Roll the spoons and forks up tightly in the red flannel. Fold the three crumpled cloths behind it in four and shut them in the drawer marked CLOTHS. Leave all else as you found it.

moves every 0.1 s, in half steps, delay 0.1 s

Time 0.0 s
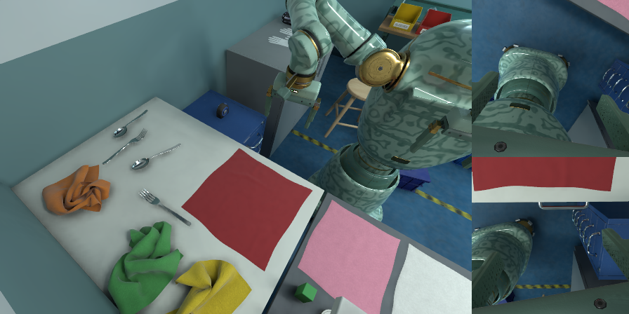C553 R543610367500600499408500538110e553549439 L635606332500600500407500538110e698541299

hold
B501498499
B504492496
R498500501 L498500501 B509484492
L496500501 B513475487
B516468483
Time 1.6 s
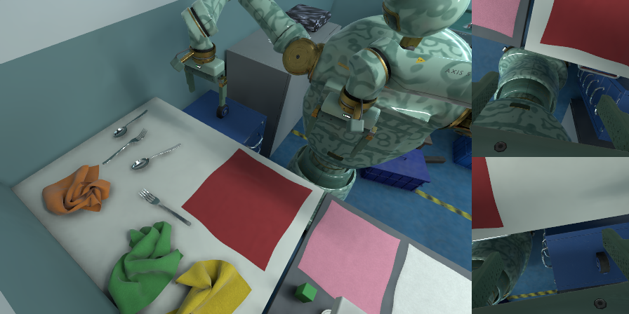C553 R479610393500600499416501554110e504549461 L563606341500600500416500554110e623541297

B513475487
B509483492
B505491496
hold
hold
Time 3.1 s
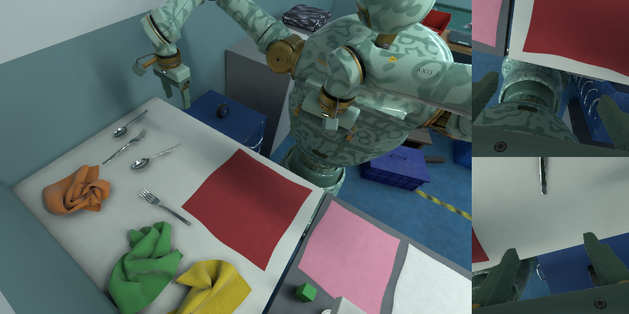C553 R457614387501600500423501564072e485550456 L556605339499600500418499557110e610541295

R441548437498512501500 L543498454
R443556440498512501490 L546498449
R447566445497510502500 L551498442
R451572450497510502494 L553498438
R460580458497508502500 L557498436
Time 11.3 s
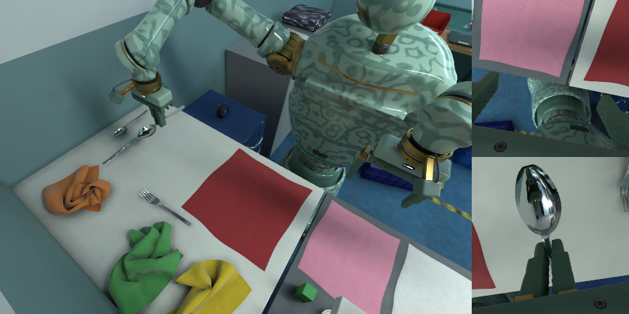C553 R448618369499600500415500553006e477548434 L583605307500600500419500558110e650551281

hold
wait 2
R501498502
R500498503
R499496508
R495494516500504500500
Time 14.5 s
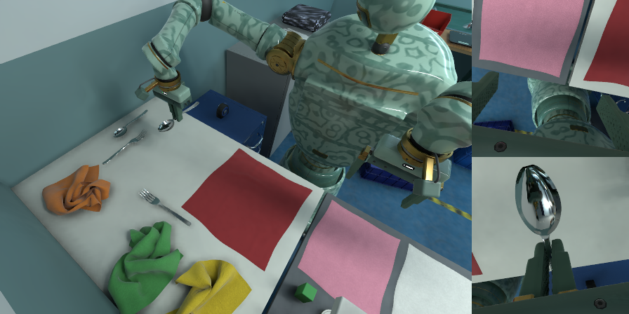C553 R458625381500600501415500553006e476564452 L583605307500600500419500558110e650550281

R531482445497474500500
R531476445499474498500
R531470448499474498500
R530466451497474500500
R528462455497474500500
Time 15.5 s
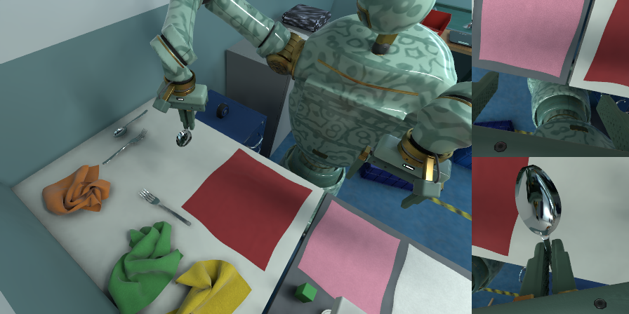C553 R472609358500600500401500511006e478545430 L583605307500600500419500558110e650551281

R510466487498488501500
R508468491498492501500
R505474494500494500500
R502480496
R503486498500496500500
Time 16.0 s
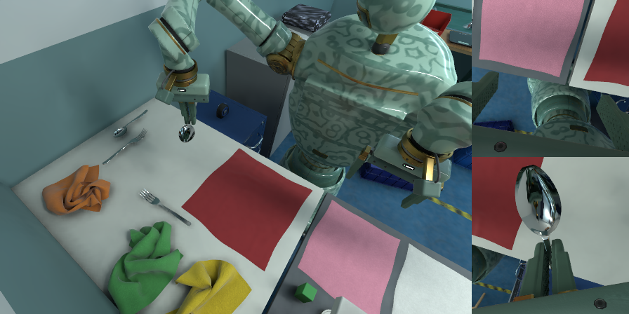C553 R474601355501600499400501502006e480541427 L583605307500600500419500558110e650551281

hold
hold
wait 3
R503498500
R503496498
R503496498
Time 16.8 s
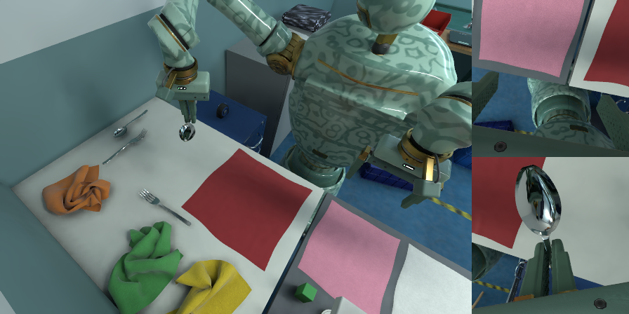C553 R475600354501600499400501501006e481540426 L583605307500600500419500558110e650551281

hold
R503500500
hold
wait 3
R496510521
R492524545500496500500
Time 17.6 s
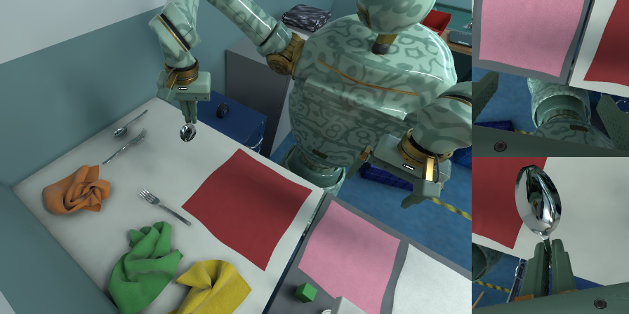C553 R475600354501600499400501501006e481540426 L583605307500600500419500558110e650551281

R486540569500494500500
R484552583500492500500
R487560588502492499500
R492562587503490500500e487594584
R495566585503488500500e490616579
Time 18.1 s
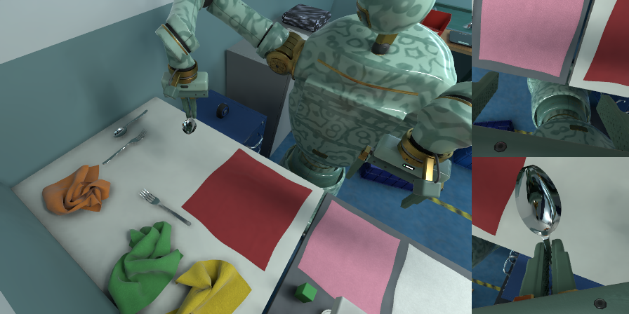C553 R472611371501600498400501496006e477553444 L583605307500600500419500558110e650551281

R497570584503486500500e496652574
R502574574502480499500e505694552
R509576557501474502500e519684531
R522562518501472502500e514594505
R534542479503472500500e492516483
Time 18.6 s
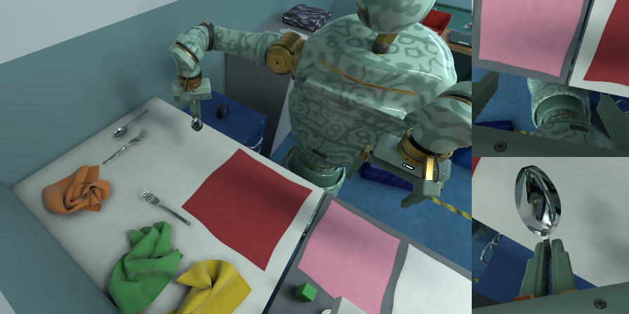C553 R471630390501600498402501480006e478596460 L583605307500600500419500558110e650551281

R537520459503478500500e479492466
R532510457500486500500e480516458
R532504457497490500500e482538448
R536504452499490498500e482540438
R545504434500488500500e476528417
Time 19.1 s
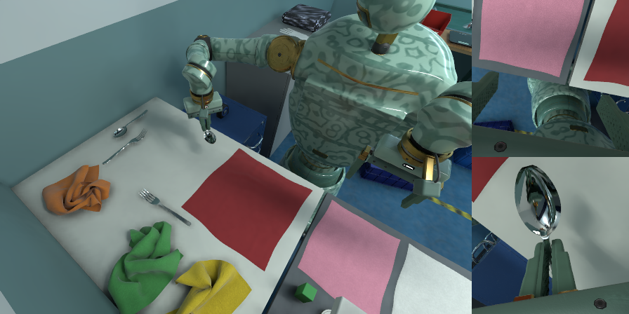C553 R480637382501600500407501463006e474602451 L583605308500600500419500558110e650551281

R554504420498486501500e474516401
R559506413498484501500e478506393
R560506411499482498500e485502393
R557506410499482498500e495506390
R553510408497480500500e504506391
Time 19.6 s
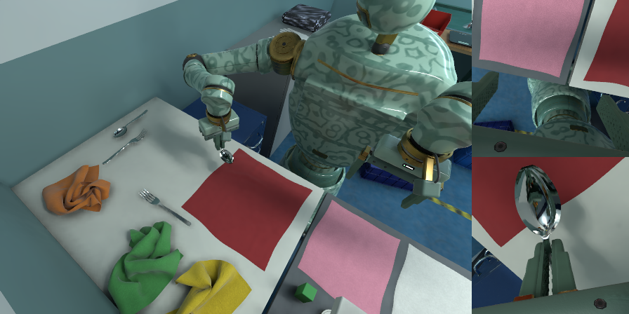C553 R494639361500600500413500450006e469605425 L583605307500600500419500558110e650550281

R548512405497476500500
R542510401499474498500
R537510401499472498500e528510400
R534512400497472500500
R530516398497472500500
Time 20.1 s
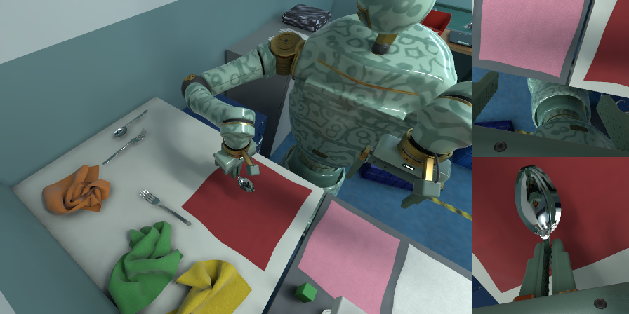C553 R507641336501600501426501432006e473607396 L583605307500600500419500558110e650550281

R528524405497474500500
R518542435497482500500
R509556470497490500500
R503554490e526558505
R502540499
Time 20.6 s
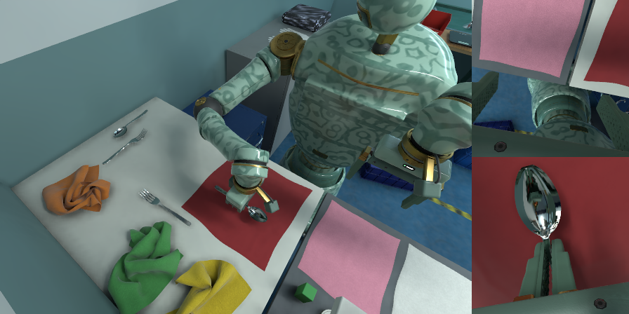C553 R512650316500600501441500419006e484615380 L583605307500600500419500558110e650550281

R501524502
hold
hold
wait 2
R500498503
R496500505
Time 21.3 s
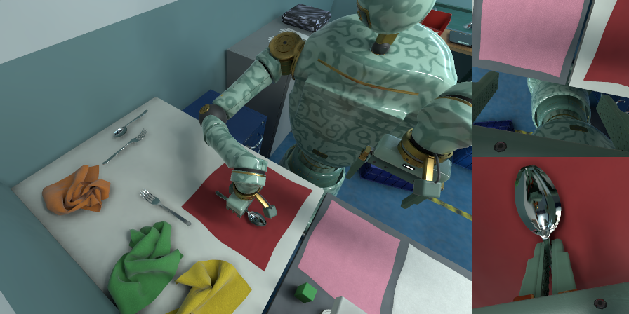C553 R513656316500600500441500419006e486621381 L583605307500600500419500558110e650551281

hold
R497500502
hold
hold
hold
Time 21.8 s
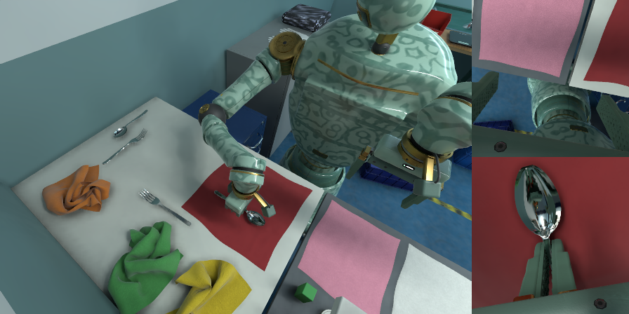C553 R512656316501600500441500419006e486621382 L583605307500600500419500558110e650551281

R501498502500500500519
hold
hold
hold
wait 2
R500472500
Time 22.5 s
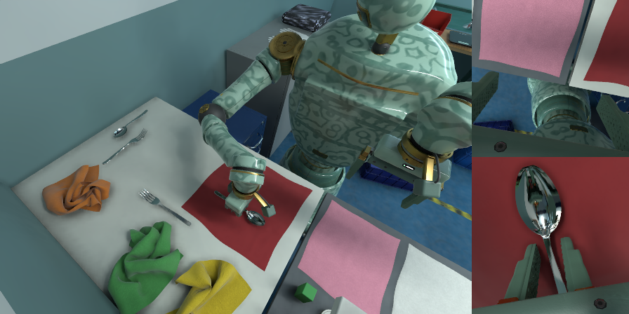C553 R512656317501600500441500419025e486621382 L583605307500600500419500558110e650551281

R500446500
R500434500
R501438502
R501460502
hold
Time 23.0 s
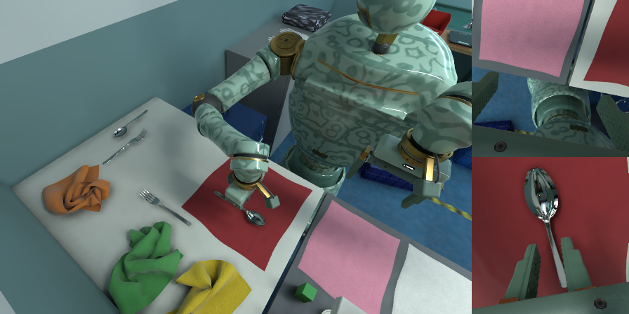C553 R512643316500600500441500419025e482611379 L583605307500600500419500558110e650550281

hold
hold
Re492486503
Re484462505
R498498501e479444509
Re481438508
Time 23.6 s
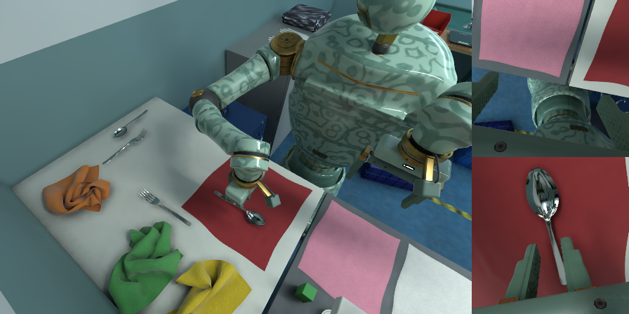C553 R512643316500600500441500419025e480605380 L583605307500600500419500558110e650551281

R498496501499502498500e485434504
Re488432504
Re492430503
Re498430501
Re502444499
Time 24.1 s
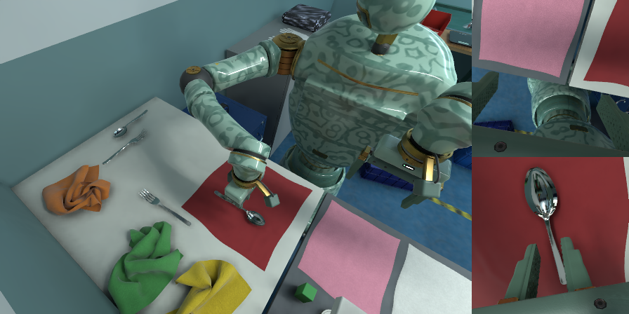C553 R512642316500600499441500420025e476588381 L583605307500600500419500558110e650551281

R501498502
hold
hold
hold
R481494515500506500500
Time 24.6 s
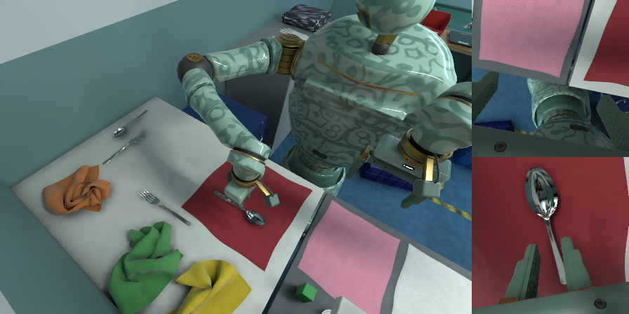C553 R512642316501600499441500419025e476581381 L583605307500600500419500558110e650551281

R459488532500514500500
R435482550500520500500
R424478562500526500500
R417480567502528499500
R415482566502530499500
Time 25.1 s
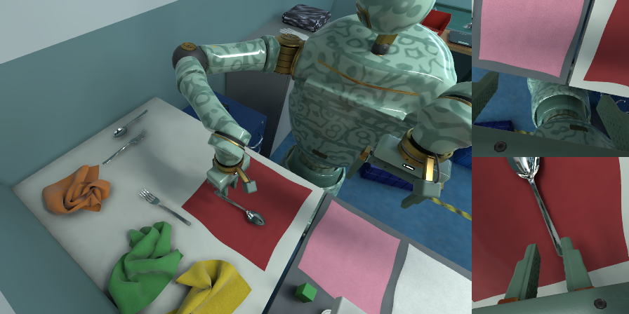C553 R499639326501600499430500428025e471579393 L583605307500600500419500558110e650551281

R416486568500530500500
R416488568500530500500
R416490568503530500500
R414494569503530500500
R414498569501530502500
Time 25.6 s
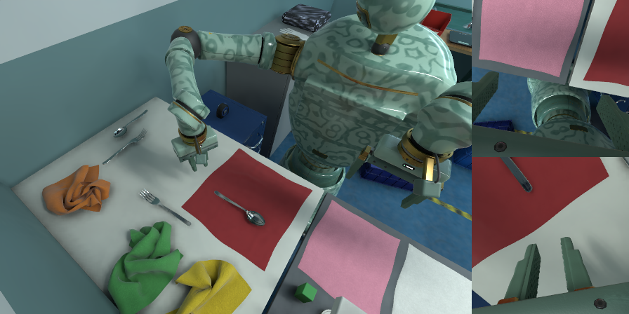C553 R476635343501600499413500450025e466579416 L583605307500600500419500558110e650551281

R414500569501532502500
R417502569500534503500
R417504569500534503500
R416504571501534504500
R416506571501534504503
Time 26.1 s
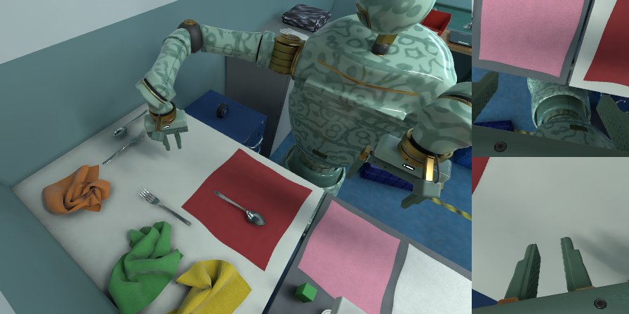C553 R453636361500600499402500478025e467581434 L583605307500600500419500558110e650551281

R417508572501536507500e509502538
R417510572501536507503
R417510572501534507500
R417514572502534509500
R416516571502532509500
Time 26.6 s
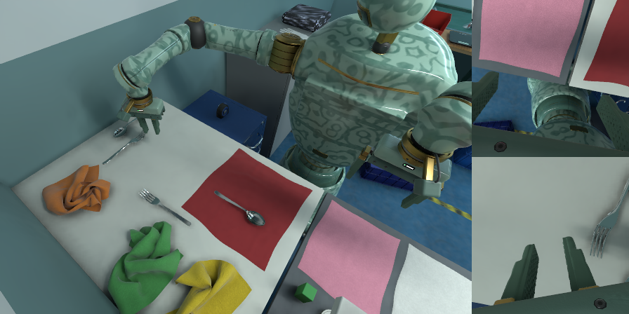C553 R431638380495600500401495510029e470583444 L583605307500600500419500558110e650550281

R417516569502530509500
R418520571503528508500
R422526566502526506500
R435538553502518506500
R451546541502512506500
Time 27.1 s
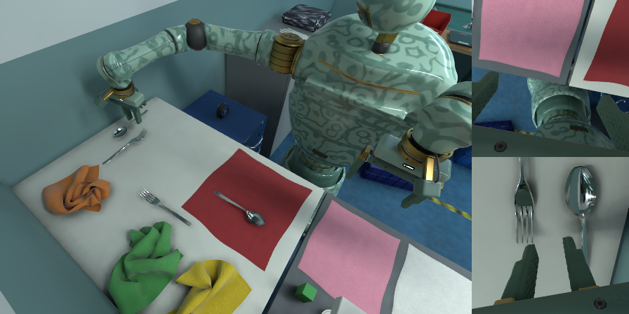C553 R409644399490599504408490537029e470585444 L583605307500600500419500558110e650550281

R467542526501508504500
R478532517
R491516507500502503500
R497504502
hold
